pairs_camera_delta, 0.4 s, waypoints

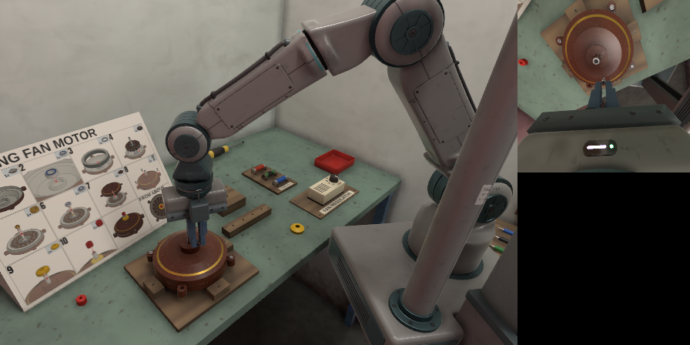R -122 133 661, -4 86 51, 93 -16 34, 7. Camera 590, 5 -86 -51

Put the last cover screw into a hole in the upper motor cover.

position x=-29 y=+58 z=-25 rotation rx=+0.2 ry=-3.7 rz=-2.1 grip=-7
